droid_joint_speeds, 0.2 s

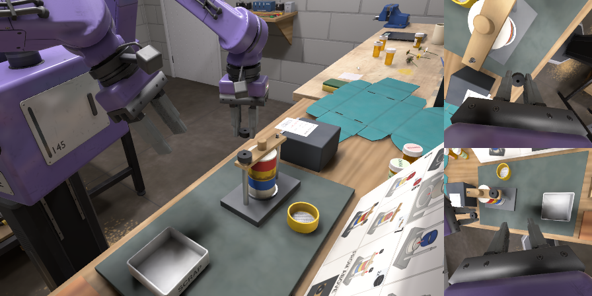R joints 153 38 60 120 101 73 56, 428 -67 213, 37 20 -91, -5 -97 -24, 40. L joints 160 -7 13 99 22 -71 127, 492 132 127, 0 0 -100, -100 -8 0, 26. Torso joints 681. Base. Camera 685 -425 457, -35 77 -54, 92 38 -6

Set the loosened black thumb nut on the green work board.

[0.00, 0.00, 0.00, 0.00, 0.00, 0.00, 0.00, 0.58, -0.14, 0.11, 0.08, 0.25, -0.34, 0.42, -0.69, 0.81, 0.000, 0.000, 0.000, 0.00]
